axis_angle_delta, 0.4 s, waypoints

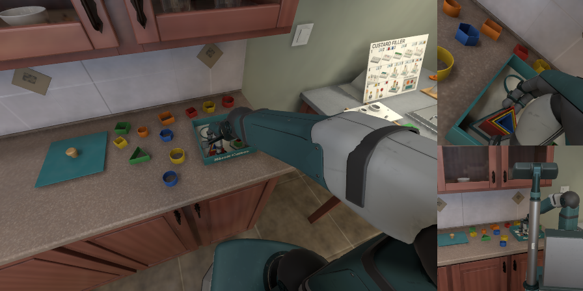R 418 237 942, -4 9 -100, 91 40 0, 43, tips 15 18 124, 25 76 125, 6 77 125. Base. Head 6 50. Camera 17 181 1426, 64 7 -76, 11 -99 0

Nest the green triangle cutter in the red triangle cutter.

position: -0.3 1.4 3.8; rotation: 0.86 0.51 -0.02 1.1; gripper: 5.3; thumb: 0.0 -0.7 0.0; index: -0.1 0.6 0.0; middle: 0.0 0.6 0.0
